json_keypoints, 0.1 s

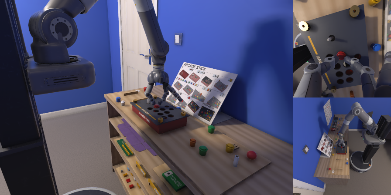R 521 44 106, 0 0 -100, 94 -33 0, 14, tips 0 -21 176, 30 124 157, 0 16 178, -30 125 157. Base. Camera -5 -688 477, 49 79 -36, 85 -53 1
{"arm": {"points": [521.8, 43.2, 225.9, 505.5, 49.3, 106.0, 537.3, 38.0, 105.9], "thumb": [0.0, -21.5, 175.6], "index": [30.3, 124.4, 157.3], "middle": [0.0, 15.6, 178.0], "ring": [-30.3, 124.5, 157.0]}, "base": [0.0, 0.0, 0.000]}

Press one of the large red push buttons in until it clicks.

{"arm": {"points": [522.8, 43.8, 224.8, 509.5, 48.8, 104.9, 535.3, 39.7, 104.8], "thumb": [0.0, -17.5, 175.6], "index": [30.3, 124.9, 157.2], "middle": [0.0, 13.5, 178.0], "ring": [-30.3, 124.3, 157.0]}, "base": [0.1, 0.0, 0.000]}
